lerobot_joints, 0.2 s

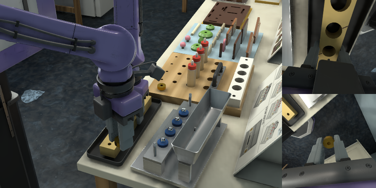R joints 125 17 49 92 105 76 -42, 519 -77 197, 0 0 -100, 96 -28 0, 26. L joints 133 -1 13 126 126 14 157, 364 170 28, 0 0 -100, -98 -18 0, 44. Torso joints 817. Base. Camera 901 -550 724, -47 68 -57, 83 55 -3
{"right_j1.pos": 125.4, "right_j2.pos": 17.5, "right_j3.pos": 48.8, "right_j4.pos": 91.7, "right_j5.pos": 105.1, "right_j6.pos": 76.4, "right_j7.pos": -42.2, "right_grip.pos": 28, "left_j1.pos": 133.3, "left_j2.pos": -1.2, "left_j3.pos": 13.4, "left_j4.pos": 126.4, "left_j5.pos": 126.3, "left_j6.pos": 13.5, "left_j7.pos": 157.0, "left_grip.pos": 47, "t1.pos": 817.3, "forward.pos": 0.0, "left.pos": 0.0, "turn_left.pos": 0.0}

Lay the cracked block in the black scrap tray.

{"right_j1.pos": 125.5, "right_j2.pos": 17.5, "right_j3.pos": 48.8, "right_j4.pos": 91.8, "right_j5.pos": 105.1, "right_j6.pos": 76.4, "right_j7.pos": -42.2, "right_grip.pos": 0, "left_j1.pos": 132.8, "left_j2.pos": -1.7, "left_j3.pos": 13.2, "left_j4.pos": 126.2, "left_j5.pos": 126.5, "left_j6.pos": 12.8, "left_j7.pos": 157.4, "left_grip.pos": 59, "t1.pos": 817.4, "forward.pos": 0.0, "left.pos": 0.0, "turn_left.pos": 0.0}
